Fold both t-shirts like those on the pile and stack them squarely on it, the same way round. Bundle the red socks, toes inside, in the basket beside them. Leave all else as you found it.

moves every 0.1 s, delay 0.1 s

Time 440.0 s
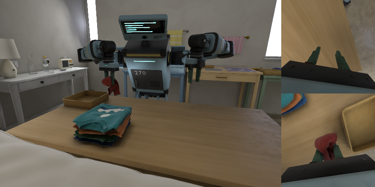C515 R449554485501600499411501545028e399513542 L572548466500600500585500553050e634504511

R471500505e485498514
R471501504500498501500
R471500504
R470500504500498500500
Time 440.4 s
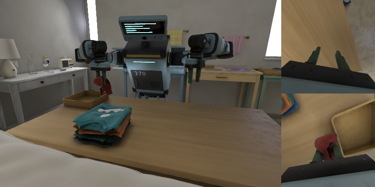C515 R436554488500600500410500543028e392513548 L572548466500600500585500553050e634505511

R470503504500498500500
R471503504500498500500
R472503503500498500500
R473503503
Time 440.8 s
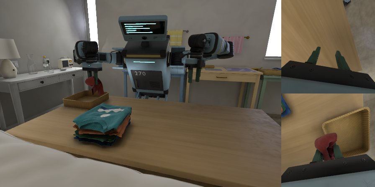C515 R423555490500600500408500540028e386515555 L572548466500600500585500553050e634504511

R475504503500499500500e491501513
R477506503500498500500e492501512
R480511503e493503511
R482517503
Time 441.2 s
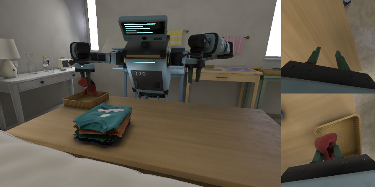C515 R411557491500600500407500537028e381516561 L572548466500600500585500553050e634504511

R485520502
R488520502
R492515501
R495510501
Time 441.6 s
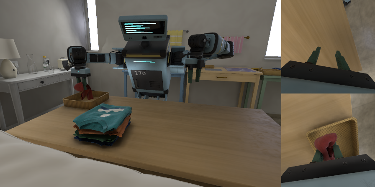C515 R405565493500600500407500537028e380519564 L572548466500600500585500553050e634504511

R497505500
R499502500
hold
hold
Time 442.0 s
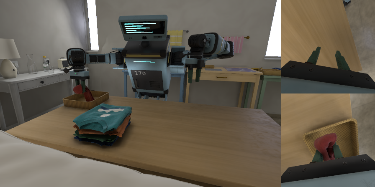C515 R403568493500600500407500537028e379520565 L572548466500600500585500553050e634504511

hold
hold
hold
hold
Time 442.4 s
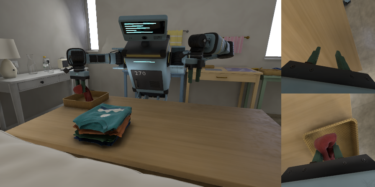C515 R403568493500600500407500537028e379520565 L572548466500600500585500553050e634504511

hold
hold
hold
hold
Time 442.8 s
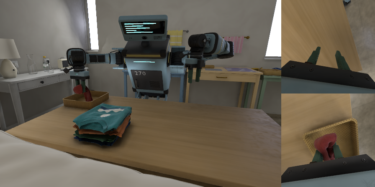C515 R403568493500600500407500537028e379520565 L572548466500600500585500553050e634504511

hold
hold
hold
hold
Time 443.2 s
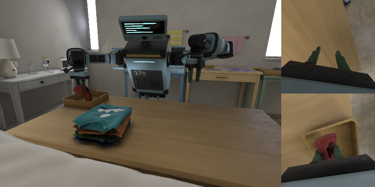C515 R403568493500600500407500537028e379520565 L572548466500600500585500553050e634504511

hold
hold
R500502500
R500505500
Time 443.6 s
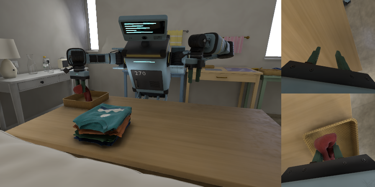C515 R403568493500600500407500537028e379520565 L572548466500600500585500553050e634504511

R501508501
R502510502500501500500
R502510503
R502509505
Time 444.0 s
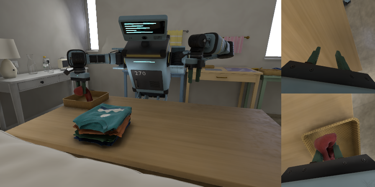C515 R404571493500600500408500538028e379522565 L572548466500600500585500553050e634504511

R503508506
R505507507
R506506508
R506506509
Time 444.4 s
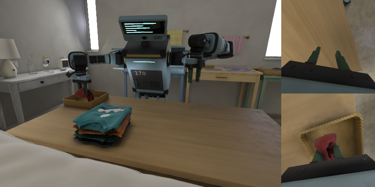C515 R405574496500600500408500538028e378523567 L572548466500600500585500553050e634504511

R505506508
R505506508
R505507507
R506507507
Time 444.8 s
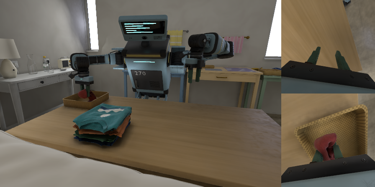C515 R408577499500600500408500538028e377525569 L572548466500600500585500553050e634504511

R506507507
R505507507
R505507507e498499504
R505507507
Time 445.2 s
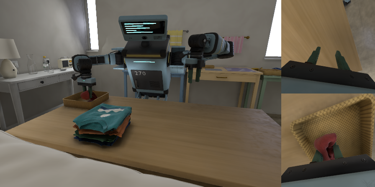C515 R411581503500600500408500538028e377526571 L572548466500600500585500553050e634504511

R504505506
R503505505
R503504504
R502503503
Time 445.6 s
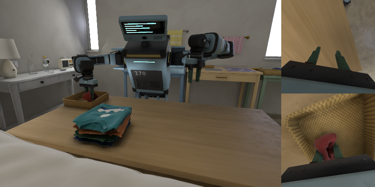C515 R412583505500600500408500538028e376526572 L572548466500600500585500553050e634504511

hold
hold
R500500500
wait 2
R501500500
R503500499
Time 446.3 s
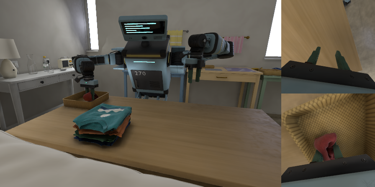C515 R413584506500600500408500538028e376526572 L572548466500600500585500553050e634504511

R504501499
R504502499
R504503500
R503504500
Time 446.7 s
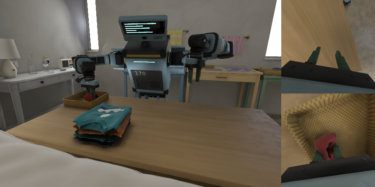C515 R414584505500600500408500538028e376527571 L572548466500600500585500553050e634504511

R502504500500500499500
R501504500
R500503500
R500502500
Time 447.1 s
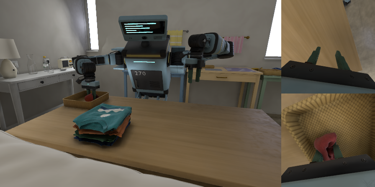C515 R415586505501600500408501538028e377528571 L572548466500600500585500553050e634504511

hold
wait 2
R500500500500500500505
hold
hold
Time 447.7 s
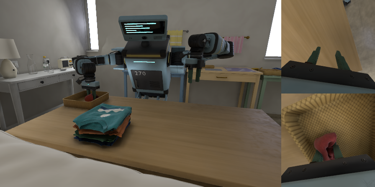C515 R415586505501600500408501538029e377528571 L572548466500600500585500553050e634504511

hold
R499500500500500500505
hold
R500500500500500501504
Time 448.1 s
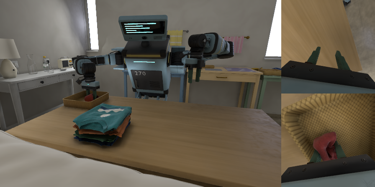C515 R415586505501600500408501538038e377528571 L572548466500600500585500553050e634504511

R500500500
R500500500500499500504
hold
R500500500500500500505
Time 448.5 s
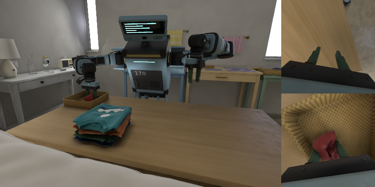C515 R415586505500600500407500537046e377528571 L572548466500600500585500553050e634504511

hold
R500500500500500500504
R499500500
R499500500500500500504
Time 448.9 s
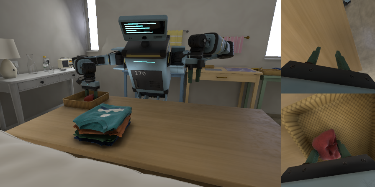C515 R415586505500600500407500537055e377528571 L572548466500600500585500553050e634504511

hold
R500500500500500500505
hold
R500500500500500500504
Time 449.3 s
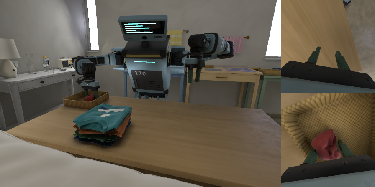C515 R415586505500600500407500537064e376528571 L572548466500600500585500553050e634504511

hold
hold
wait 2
R500496500500500500505
R500492500500500500506
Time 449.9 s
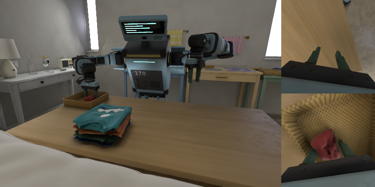C515 R415586505500600500407500537068e376528571 L572548466500600500585500553050e634504511

R500486500
R500483500
R500480500
R500480500
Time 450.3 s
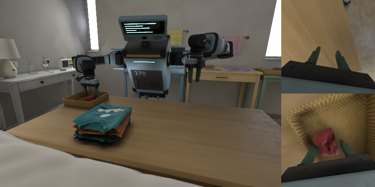C515 R415581505500600500407500538074e376526571 L572548466500600500585500553050e634504511

R500481500
R500481500e500489499
R500481501
R501482502
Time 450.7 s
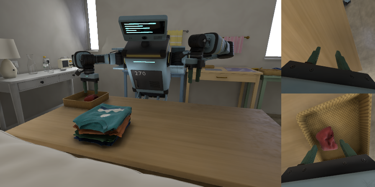C515 R415572505500600500407500537074e376522571 L572548466500600500585500553050e634504511

R502482504
R503483506
R504483509
R505483511
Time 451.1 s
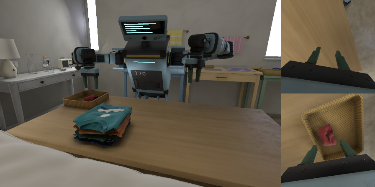C515 R416563507500600500407500538074e376518572 L572548466500600500585500553050e634504511

R506484512
R507485513
R506486513
R506486513501500500500
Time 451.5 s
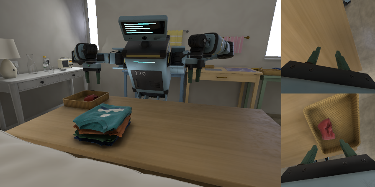C515 R418557512500600500407500538074e375517574 L572548466500600500585500553050e634504511

R506487513
R506488513
R507489513
R507489514
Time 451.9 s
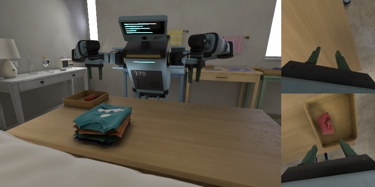C515 R421551518500600500407500538074e375514576 L572548466500600500585500553050e634505511

R506490515e499492507
R507490515
R508491516
R507492516
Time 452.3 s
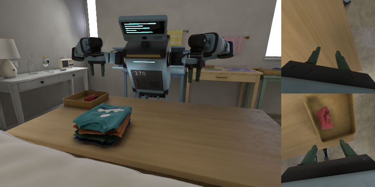C515 R424546524500600500407500538074e374512578 L572547466500600500585500553050e634504511

R507493515
R506494512
R504496509
R503498506
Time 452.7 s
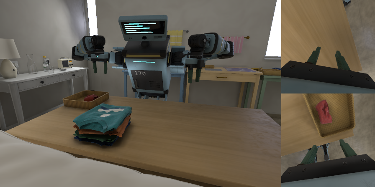C515 R427543531500600500407500538074e374510580 L572548466500600500585500553050e634504511

R501499503
hold
R500500500
hold
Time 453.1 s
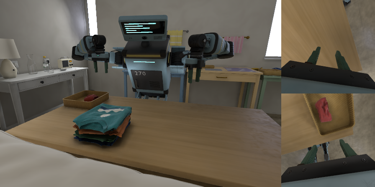C515 R428543532500600500407500538074e374510581 L572548466500600500585500553050e634504511

hold
hold
hold
hold
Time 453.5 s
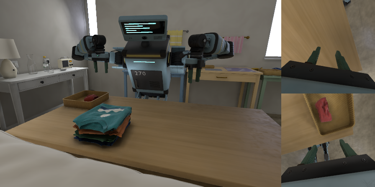C515 R428543532500600500407500538074e374510581 L572548466500600500585500553050e634504511

hold
hold
hold
hold
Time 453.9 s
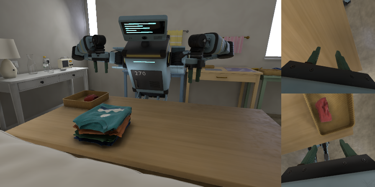C515 R428543532500600500407500538074e374510581 L572548466500600500585500553050e634504511

done
